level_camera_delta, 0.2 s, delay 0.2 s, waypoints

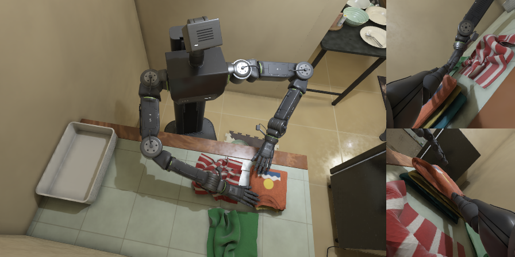R 248 1044 187, 36 93 -11, 89 -38 -27, 25, tips 47 87 63, 22 121 81, 4 129 85, -15 122 82, -34 103 71. L 344 1005 342, -17 91 -37, 37 40 84, 25, tips 47 -87 62, 22 -120 81, 4 -129 86, -15 -121 82, -33 -103 72. Base. Camera 1909, 2 89 46, 100 -2 0

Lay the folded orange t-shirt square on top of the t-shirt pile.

R499505500501500503486t501500500i499495505m500496505r500499501l500499500 L500504500500500500501t500500500i500501501m500500500r500500500l500500500 B501500500
